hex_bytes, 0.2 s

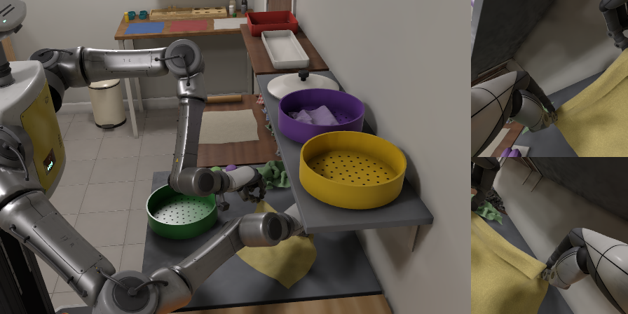R 170 815 916, 36 88 30, 61 -47 64, 0, tips 17 43 133, 18 59 135, 7 48 67, -11 46 60. L 46 817 1067, 36 88 30, -74 47 -49, 0, tips 18 -44 133, 18 -59 134, 7 -48 67, -11 -47 60. Base. Camera 919, -1 54 84, 100 3 0

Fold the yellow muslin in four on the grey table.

7FC74B78E8C981B802FED80080080080080080080080080080080080081D8B778973680E804FF6800800800800800800800800800800800800800800800
